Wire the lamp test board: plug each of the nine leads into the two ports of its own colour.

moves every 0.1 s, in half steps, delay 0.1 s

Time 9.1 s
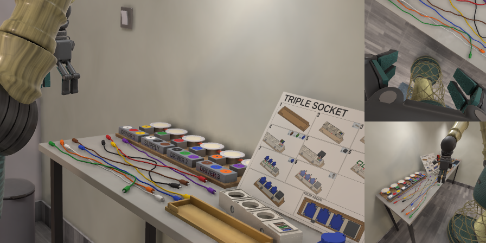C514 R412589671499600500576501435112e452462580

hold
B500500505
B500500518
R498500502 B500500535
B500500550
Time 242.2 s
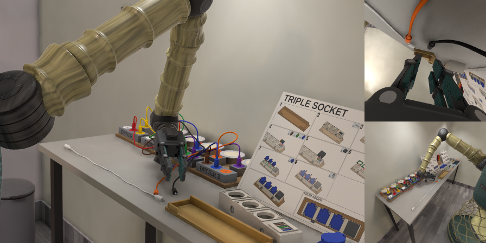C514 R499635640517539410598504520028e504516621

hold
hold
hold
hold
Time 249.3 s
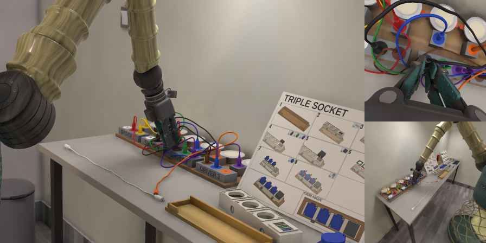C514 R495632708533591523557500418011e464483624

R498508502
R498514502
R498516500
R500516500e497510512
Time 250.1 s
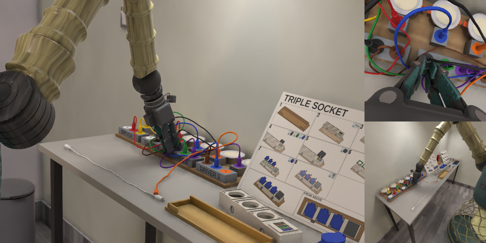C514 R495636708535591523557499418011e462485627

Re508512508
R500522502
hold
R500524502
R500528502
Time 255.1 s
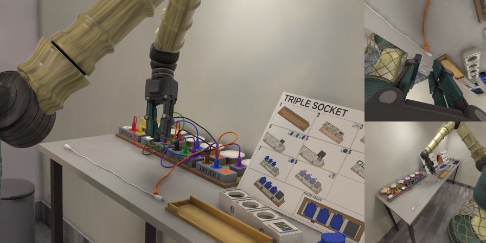C514 R487610647497585448591481464028e506488583

R497540440469486516500e518536533
R499554454469484514500e517548553
R500566470469484514500e512558573
R501570488469486514500e505566584
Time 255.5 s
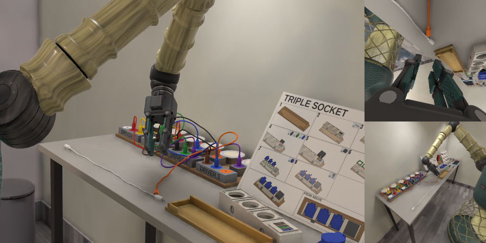C514 R486619635495571429597486478028e510496590

R502566500471486514500e501570588
R504554506471484516500e497568582
R504542506473486514500e494564572
R502530506477488511500
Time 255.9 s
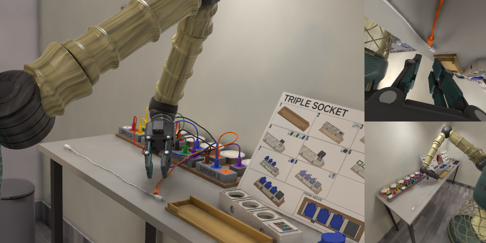C514 R487633634496552415599494492028e511510608

R500518504483492509500
R500506502492496506500
hold
hold
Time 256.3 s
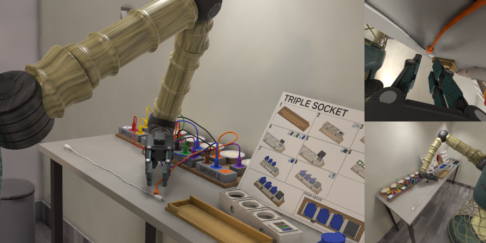C514 R487638635499540408600500498028e509519617

R498500500
R498500500
hold
R498504500500500500490
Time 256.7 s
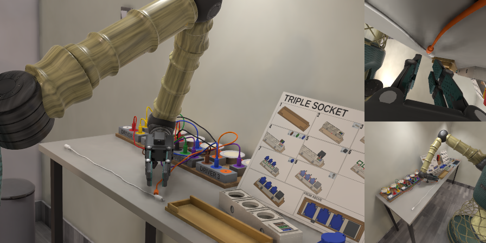C514 R487638635499540409600500499028e509518617

R496516500
R496522500500498498500
R498520500
R502514500
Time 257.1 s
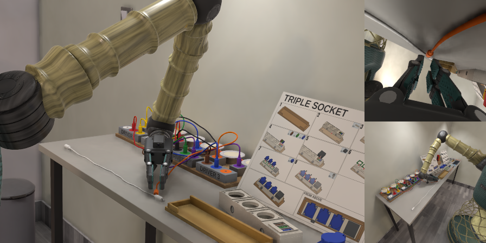C514 R487640635500540409600500499018e509520619

R508506498
R508504498
R504506500
R500508500
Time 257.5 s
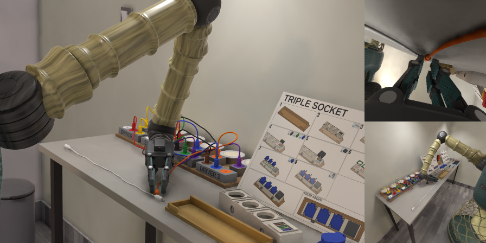C514 R488643634500540409600499500018e509521620

hold
R500502500
R500502500500500500482e506506496
hold
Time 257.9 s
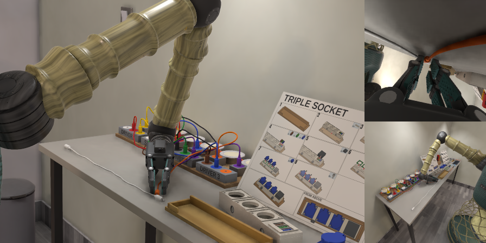C514 R488643634500540409600499500018e509522620

hold
hold
hold
hold
R500496500
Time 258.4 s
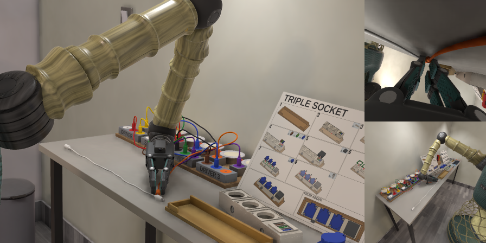C514 R488643634500540408600500499011e510523620

R500490500
R498478500504502494500
R498466498511504487500
R500452498517506479500
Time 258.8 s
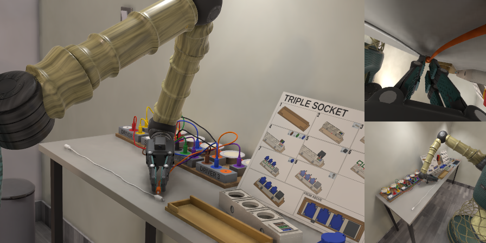C514 R488640634500543410600497498011e509520618

R502442500519508475500e489430453
R506436504524510473500e487426443
R514436509524512473500e483426441
R519436511523512475500e483430441
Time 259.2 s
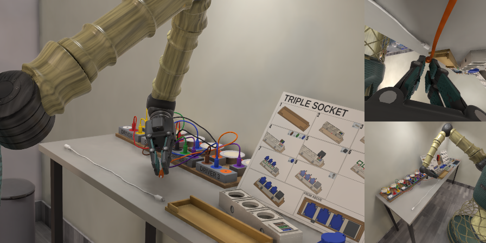C514 R490628635504556417597479490011e507505609

R523440517525510475500e483438443
R529450522525510475500
R536460528527512478500
R540470532529512480500
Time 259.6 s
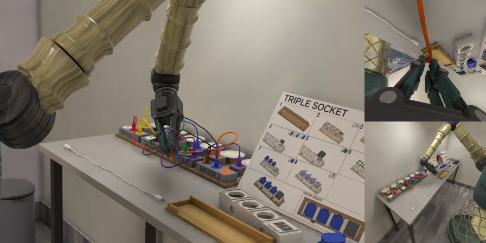C514 R495616639508570429591465476011e503492596

R544476535529510480500e496472460
R544482535529510480500e500480462
R542486534531512482500
R542490534531512484500
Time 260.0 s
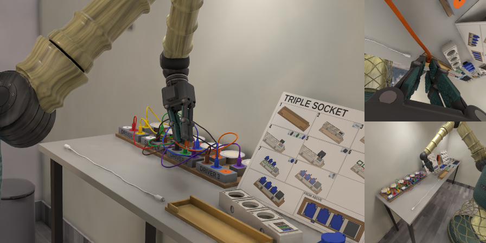C514 R505611646514583445582460460011e502486588

R544492535533510484500
R544494537533510484500e504490466
R544496535533512486500
R546500533535512488500
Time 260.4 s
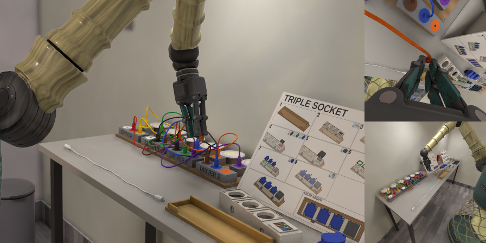C514 R515610654520592465573462443011e502483580

R546502533535510488500
R543514526537508488500e512500467
R537528518537508488500e516504469
R530546502537510490500e512502473
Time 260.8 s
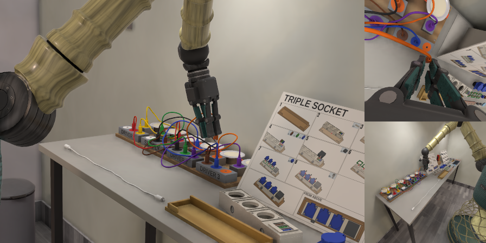C514 R524612661526596488566473429011e504482574

R521560489537510492500e507500480
R515562485537508492500e501498488
R511556485536506494500e494494498
R509548486530506496500e494496506
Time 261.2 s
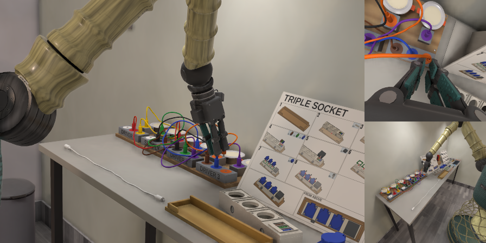C514 R530624659531594511559490420011e506482570

R507536490520504497500e500502508
R504524494510502499500
R502514496
R500508498
